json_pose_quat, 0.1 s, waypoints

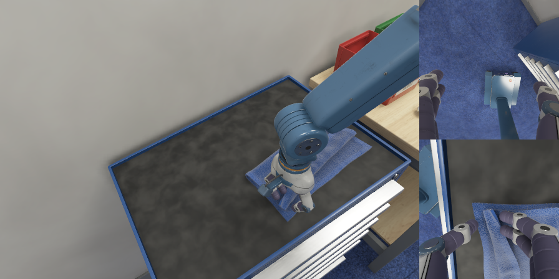R 459 -394 1003, 0 0 -100, 78 -62 0, 31, tips 0 -24 145, 12 23 147, -12 23 146. L 661 225 1215, 0 0 -100, 0 -100 0, 126, tips 0 75 145, 12 -74 147, -12 -74 147. Camera 484 -80 1584, 26 -60 -76, -96 -25 -13
{"right": {"position": [0.459, -0.394, 1.003], "rotation": [0.002, -0.900, -0.436, 0.002], "gripper": 0.031, "thumb": [0.000, -0.024, 0.145], "index": [0.012, 0.023, 0.147], "middle": [-0.012, 0.023, 0.146]}, "left": {"position": [0.661, 0.225, 1.215], "rotation": [0.000, 1.000, -0.001, 0.002], "gripper": 0.126, "thumb": [0.000, 0.075, 0.145], "index": [0.012, -0.074, 0.147], "middle": [-0.012, -0.074, 0.147]}}

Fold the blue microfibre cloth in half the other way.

{"right": {"position": [0.455, -0.424, 1.040], "rotation": [0.002, -0.900, -0.436, 0.003], "gripper": 0.030, "thumb": [0.000, -0.025, 0.145], "index": [0.012, 0.024, 0.147], "middle": [-0.012, 0.024, 0.147]}, "left": {"position": [0.662, 0.225, 1.215]}}
